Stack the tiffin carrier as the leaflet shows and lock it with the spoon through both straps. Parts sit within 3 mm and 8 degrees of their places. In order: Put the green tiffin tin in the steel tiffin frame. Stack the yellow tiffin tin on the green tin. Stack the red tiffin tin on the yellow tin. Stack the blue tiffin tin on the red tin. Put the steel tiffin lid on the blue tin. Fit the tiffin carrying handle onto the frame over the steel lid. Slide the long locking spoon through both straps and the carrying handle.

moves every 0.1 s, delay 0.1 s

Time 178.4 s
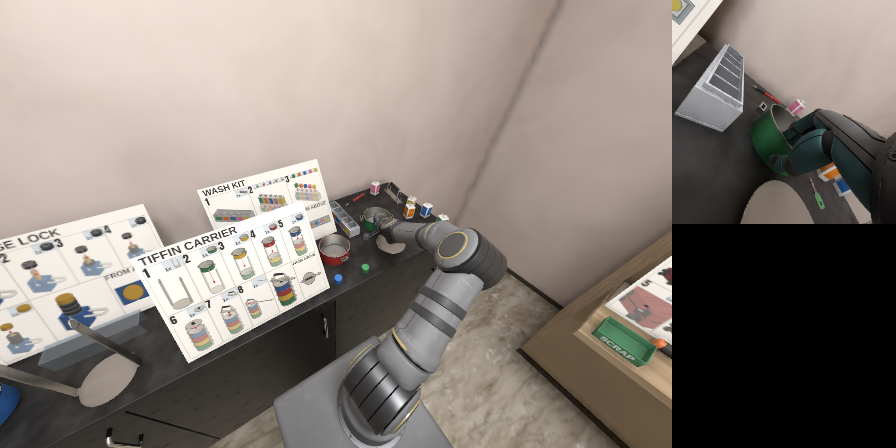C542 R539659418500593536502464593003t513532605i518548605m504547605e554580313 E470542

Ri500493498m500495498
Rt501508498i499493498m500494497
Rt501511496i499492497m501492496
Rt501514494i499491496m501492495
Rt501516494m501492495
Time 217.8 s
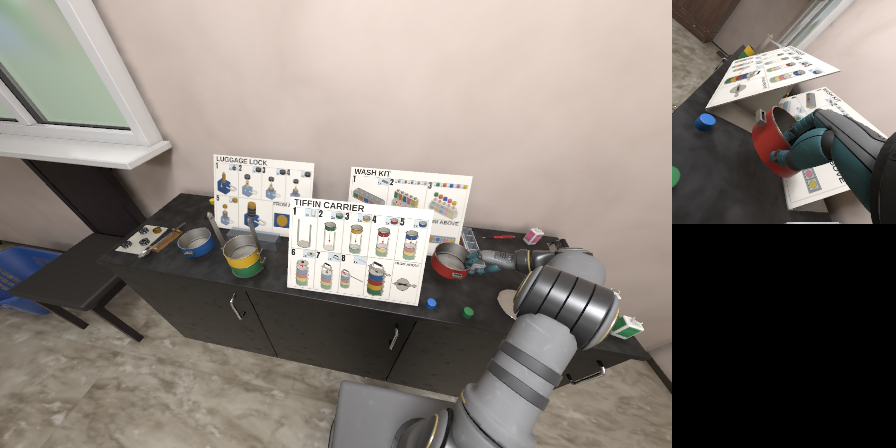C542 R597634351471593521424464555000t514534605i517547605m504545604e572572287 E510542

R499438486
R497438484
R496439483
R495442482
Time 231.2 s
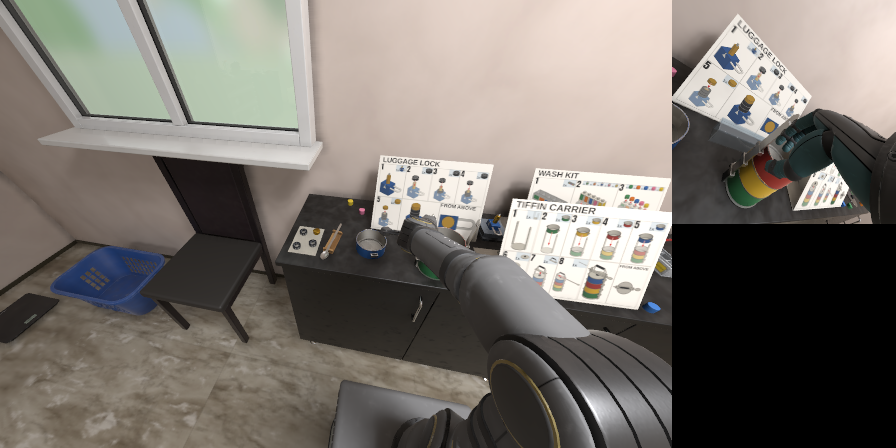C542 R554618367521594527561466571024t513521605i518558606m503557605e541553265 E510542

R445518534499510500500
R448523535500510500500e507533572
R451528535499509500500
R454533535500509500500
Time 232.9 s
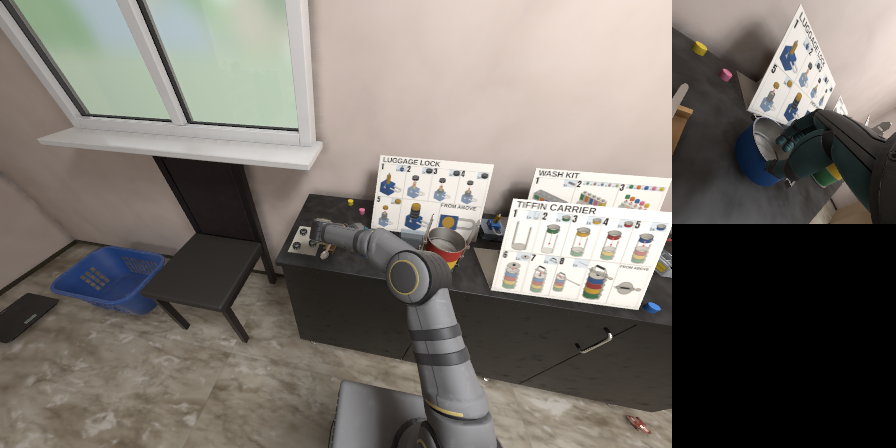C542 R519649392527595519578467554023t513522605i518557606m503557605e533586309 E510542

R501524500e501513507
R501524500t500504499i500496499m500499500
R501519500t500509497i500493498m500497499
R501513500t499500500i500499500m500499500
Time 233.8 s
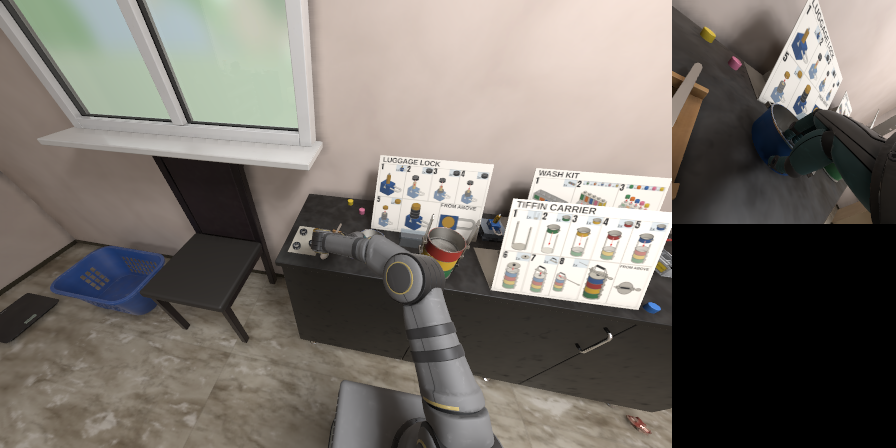C542 R519659392527595519578467554012t513527604i518551605m503552605e532591311 E510542

Rt500506500i500496499m500495500
Rt501508499i500493498m500493498
Rt501508499m501493498
Ri500494498m501494497
Rt500508499i500495499
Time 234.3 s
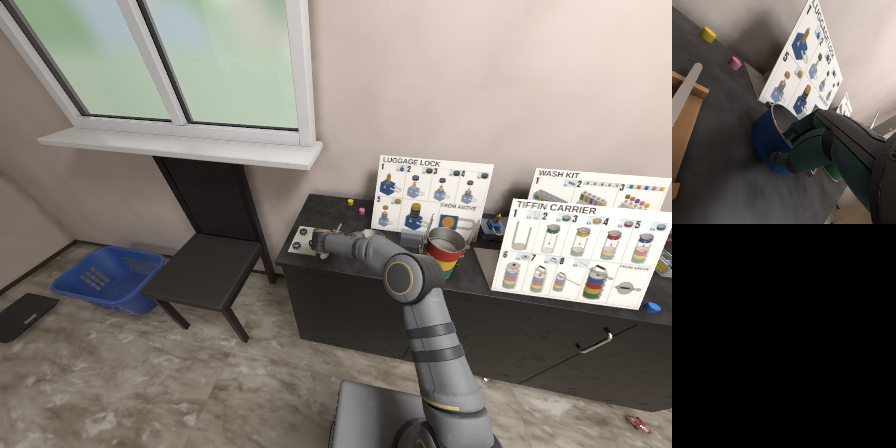C542 R519659392527595519578468554001t514532604i518546604m504545603e532591311 E510542

Rt500509498m500494497
Rt500510498m500493497
Rt500513496i499494499
Rt500515494i499493497
Rt500514494i499491496m500492495
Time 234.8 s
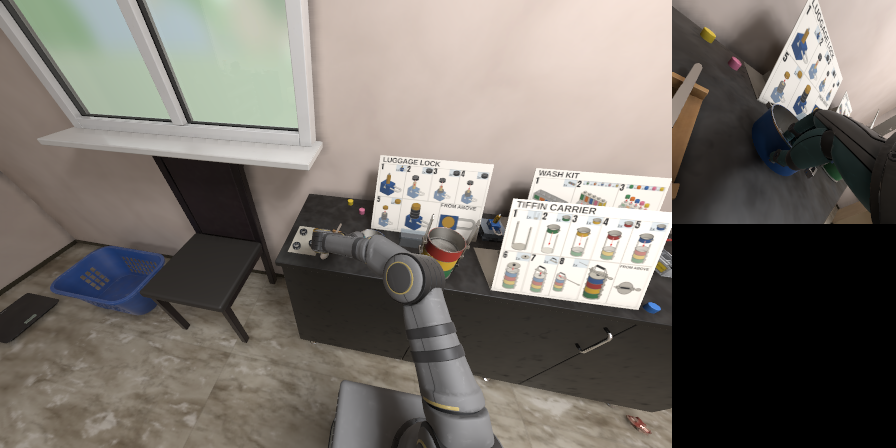C542 R519659392527595519578468554000t513534605i518547605m504545604e532591311 E510542

hold
hold
Rt499505498m501496498
Rt499507496m502495497
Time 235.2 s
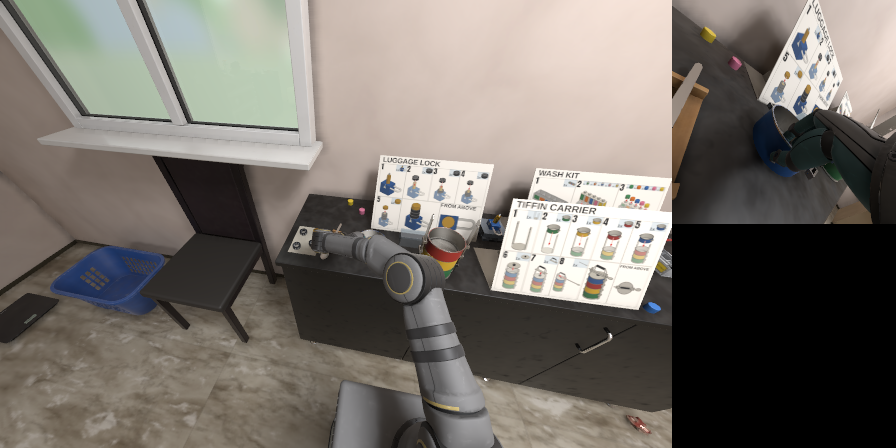C542 R519659392527595519578468554000t513533605i518546605m502544603e532591311 E510542

R501497500t499509496m502493497
R501487500t499512495m501492496
R501473499t500516494i500492497
R503458498500498500500m501492495
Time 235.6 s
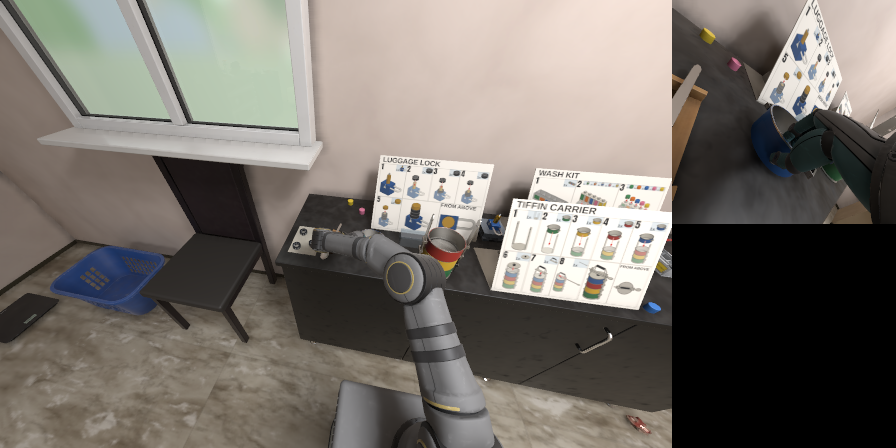C542 R519655392527595519578468554000t513532604i518545604m503543603e533589311 E510542

R505449495500496500500
R510438493500493499500
R514430490500490499500e522458470
R520425488500487500500
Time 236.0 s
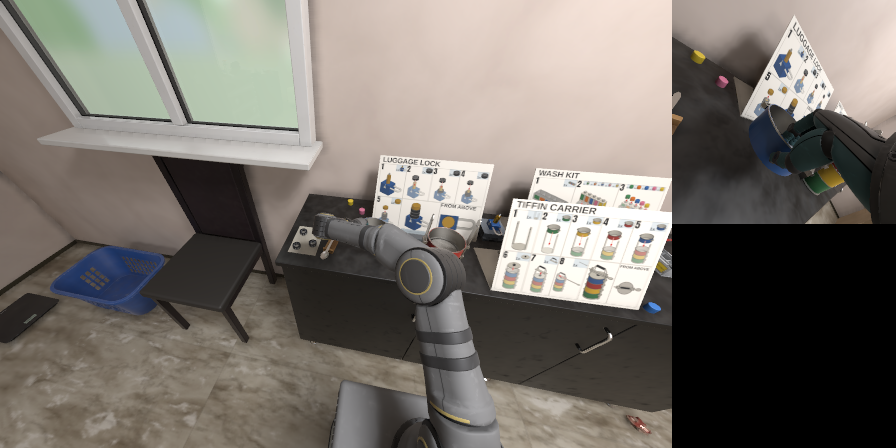C542 R521635390526595520574467559000t514532604i519544604m507543603e537576303 E510542

R525426486500484500500m498493496
R532429484500481500500
R537434483500479500500
R542443482499477500500
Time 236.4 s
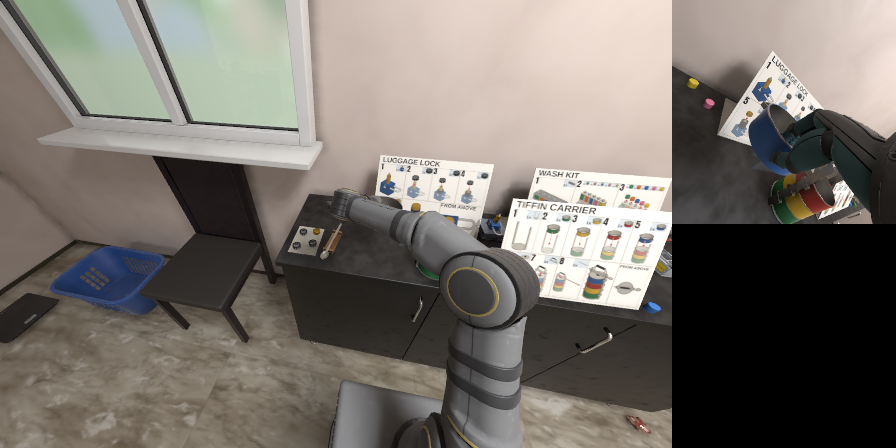C542 R531611385520595525559468574000t514532604i519544604m507544603e545561285 E510542

R543451483499476500500
R541463484499477500500
R539471487500479500500
R536478488500481500500
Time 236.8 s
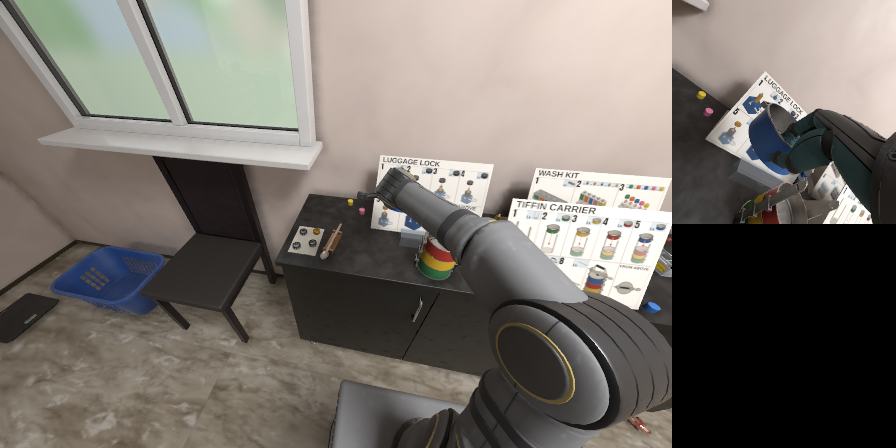C542 R544597380512595529537469588000t514532604i519544604m507544603e543553265 E510542

R536481489501482500500
R535485489501482500500
R535488490501482500500
R535491489500481500500
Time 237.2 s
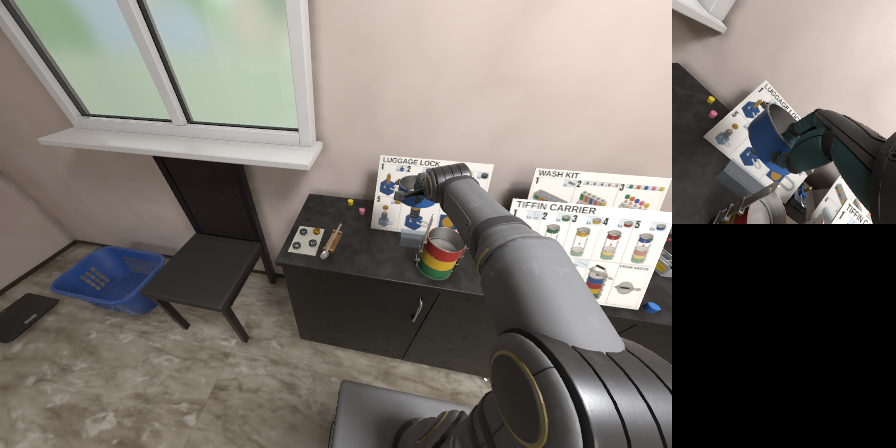C542 R556591375506595531518468593000t514532604i519544604m507544603e538552259 E510542

R536493488500480500500
R540495486500478500500
R546498485501476500500
R552504482501473500500
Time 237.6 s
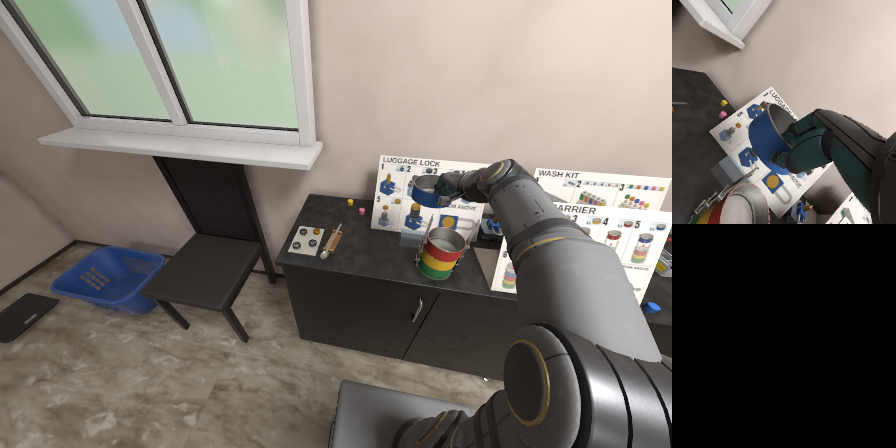C542 R570589370498595531494469595000t514532604i519544604m507544603e543552260 E510542

R555510479501472501500
R548514480500475500500
R537514483500481500500
R520509490500489500500
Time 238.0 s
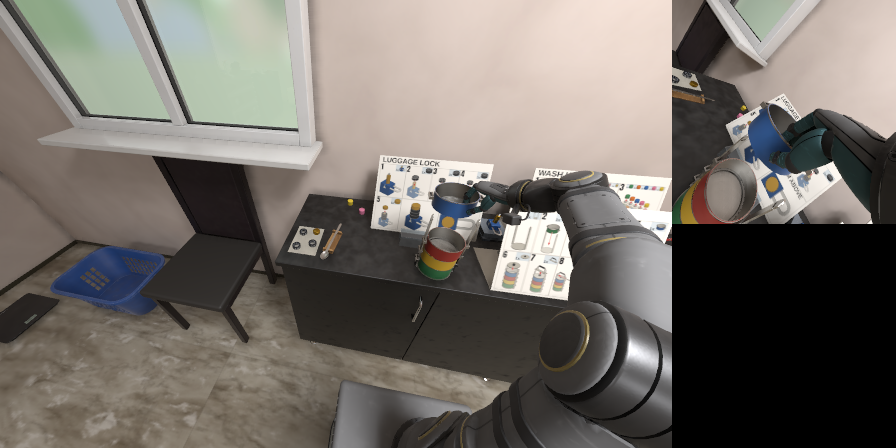C542 R586593363489595530466468589000t514532604i519544604m507544603e556555265 E510542

R509504495
hold
R500500500
hold
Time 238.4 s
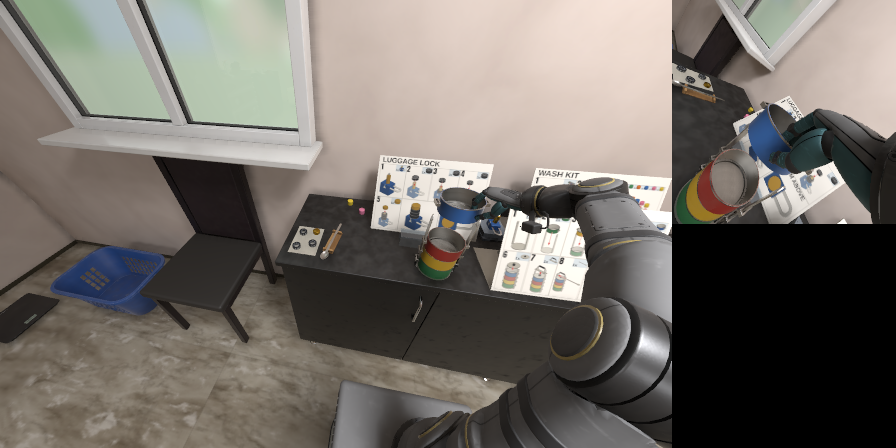C542 R588594362487595529463468587000t514532604i519544605m507544603e558556265 E510542

hold
hold
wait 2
R500499501
hold
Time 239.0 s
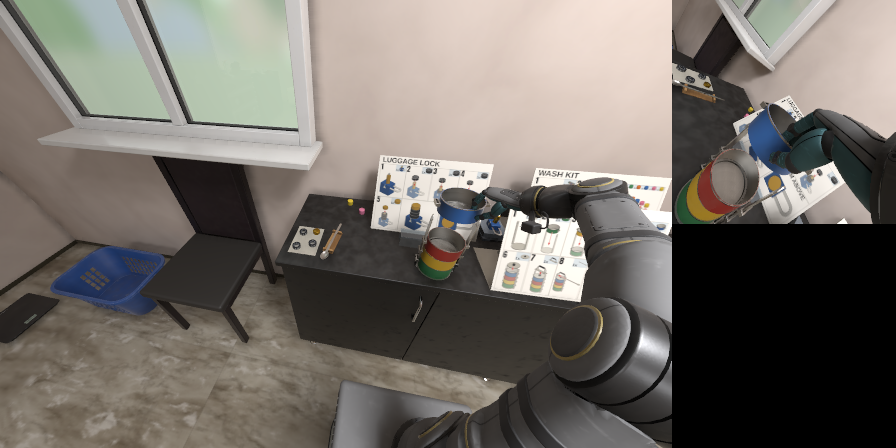C542 R588594362487595529463468587000t514532604i519544605m507544603e558556265 E510542

hold
R500500500
hold
R500502500501502501500
R501504500503505502500
R501510500504508503500
R501515499504508503500
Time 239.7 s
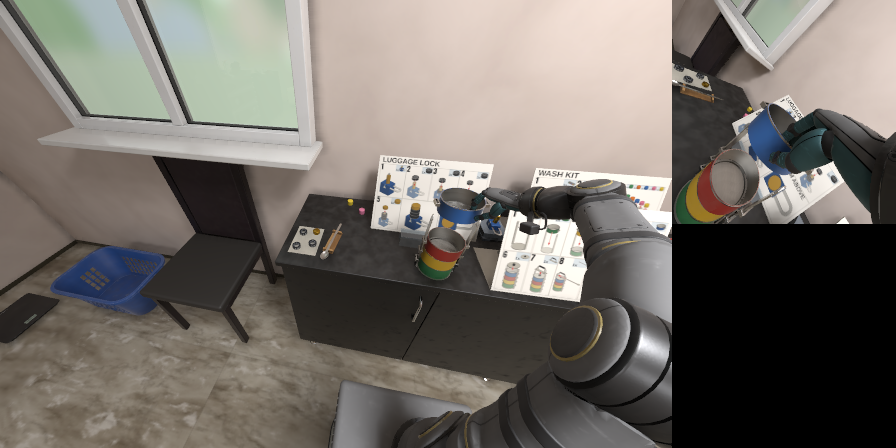C542 R588595362487594531466466588000t514532604i519544605m507544603e556555264 E510542

R501520499503507503500
R501521500
R500518500
R500512500
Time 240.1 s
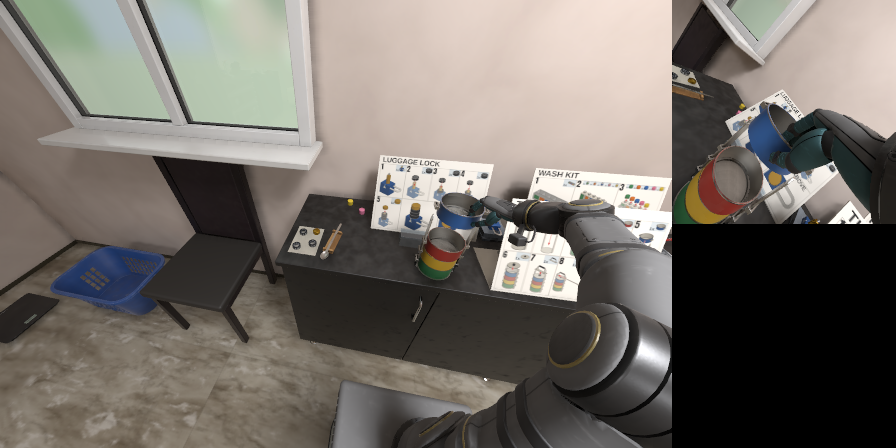C542 R588602362487593535474462589000t514532604i519544605m507544603e556555264 E510542

R500505500
hold
hold
R501502501500499500500
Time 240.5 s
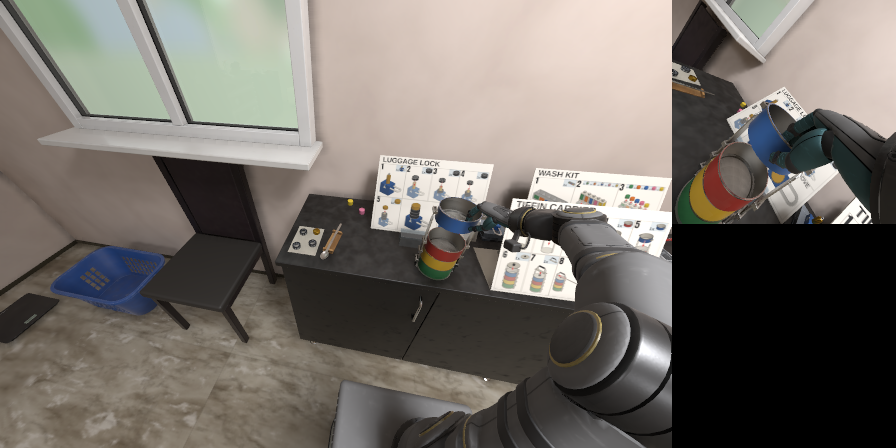C542 R588604362487593535474462589000t514532604i519544605m507544603e556555264 E510542

R501505501e506501499
R501508501
R501508500
R500509500
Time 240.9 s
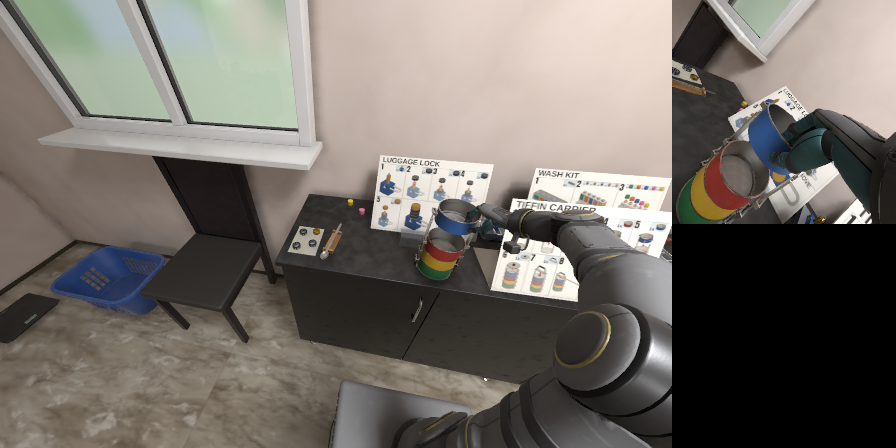C542 R588607362486593535473462589000t514532604i519544605m507544603e558556264 E510542

R501510500
R501507500
hold
hold
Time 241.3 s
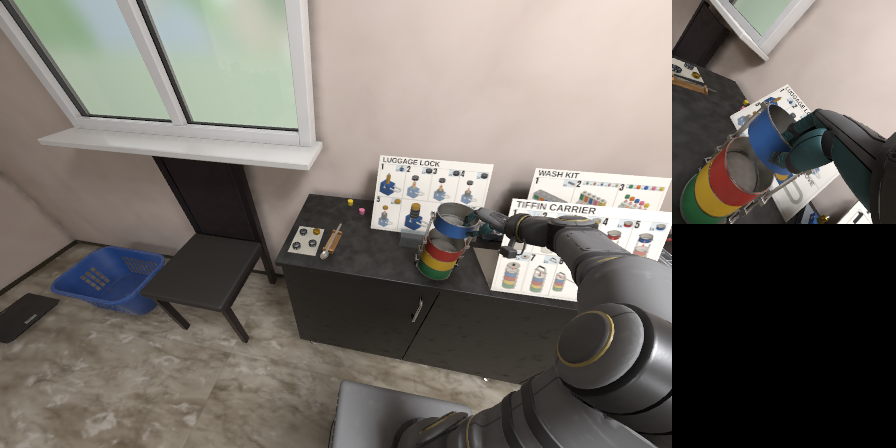C542 R588609362486593535473462589000t514532604i519544605m507544603e558556264 E510542

hold
R500514500
R500527500
R500535500
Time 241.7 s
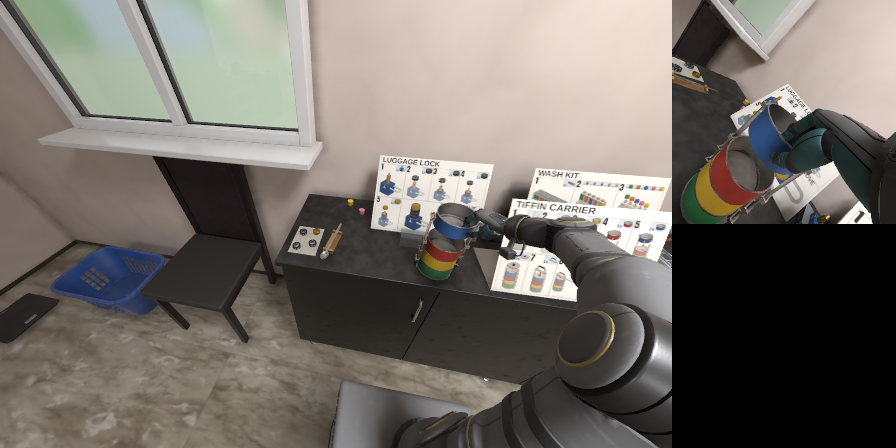C542 R588613362486593535473462589000t514532604i519544605m507544603e559556264 E510542

R500531500500501500500
R500523500
R500516500
R500508500
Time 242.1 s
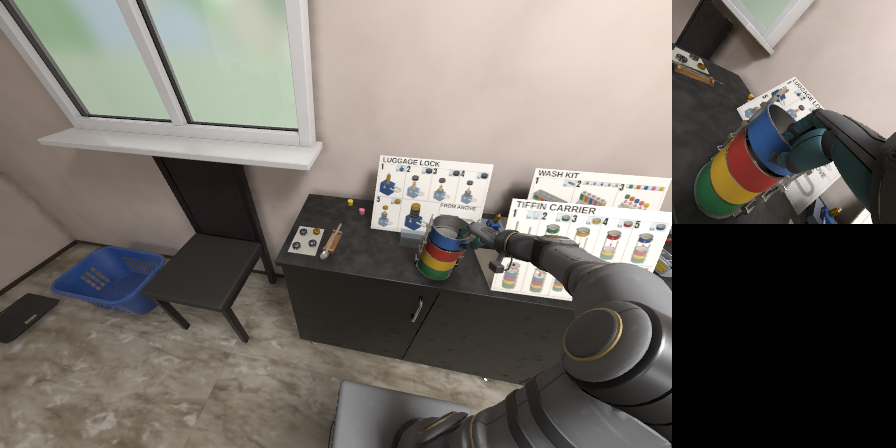C542 R588623362487593535474463589000t514532604i519544605m507544603e562557265 E510542

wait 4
Rt500508497i499496498m499496498
Rt500499500i500499500m500499500
R501499501i500501500m500501500
Rt500499500i500502500m500502500
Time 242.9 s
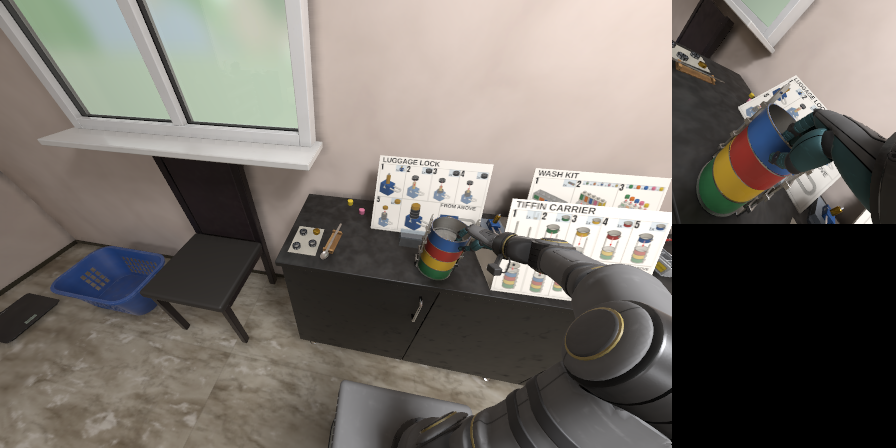C542 R588623362487593535474462589002t514531604i519545605m508545604e563558265 E510542

Rt500499500i500502500m501502500
R500500500t500497500i500504500m501503500
Rt499491500i500510501m500510501
Rm497510501
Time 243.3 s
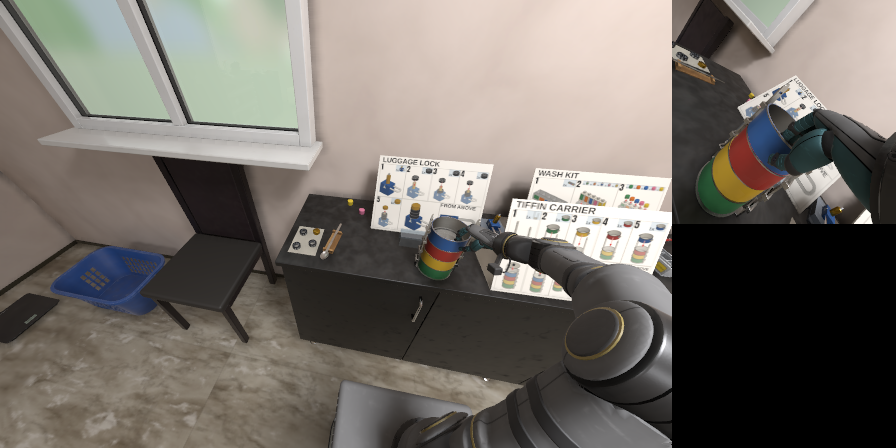C542 R588623362487593535474462589010t514527604i519550605m508549604e563558265 E510542

R500493500t499496500i500505500m497504501
R500481500t500494500i499506500m497506501
R502468499500501500500t500490500i499510500m498510500
R506459496499505500500t500491500
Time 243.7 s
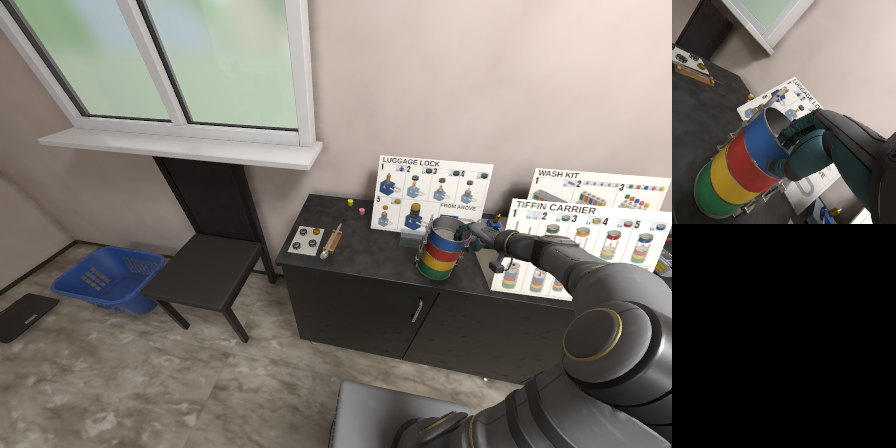C542 R588618362487593535474462589028t513519605i518560606m505559606e560557265 E510542

R519459488497511500500m499507500
R536463479496519501500
R553474470495524502500
R563487466495527502500
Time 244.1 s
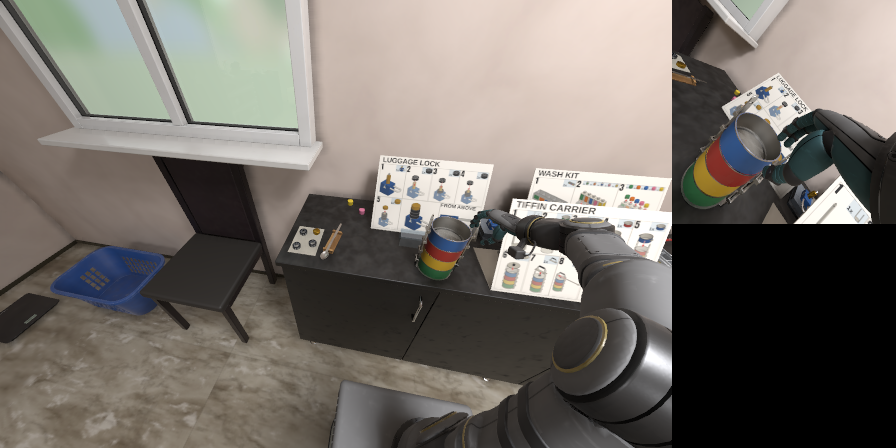C542 R599605356492594534491466594040t513513604i518565606m504566605e554554261 E510542

R567500465494527502500
R568509465494526501500
R568514466494525501500
R568517466494525501500
